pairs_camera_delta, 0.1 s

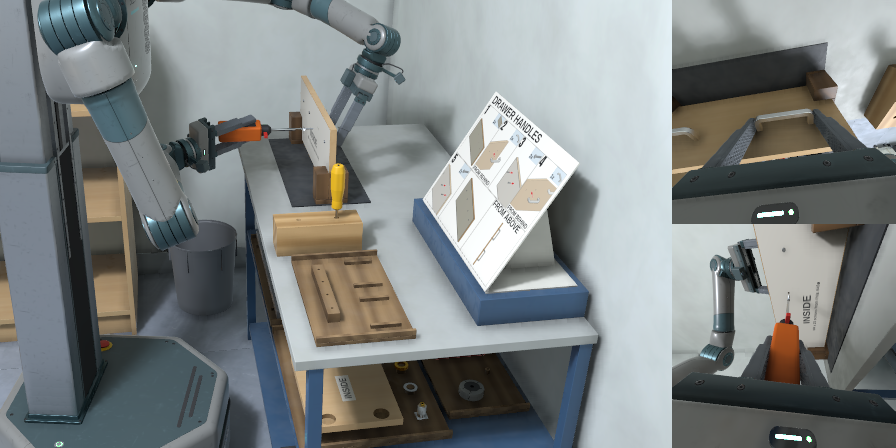R -220 -244 2156, 77 -37 52, -9 75 66, 42. L -4 -232 2142, -45 84 31, 19 43 -88, 106. Base. Camera 902, 3 -89 -45

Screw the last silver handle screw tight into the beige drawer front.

R: position x=+1 y=-1 z=+0 grip=-10 | L: position x=+0 y=+1 z=+0 rotation rx=+0.1 ry=+0.0 rz=+0.0 grip=-10 | base forward=+0 left=+0 turn_left=+0.0
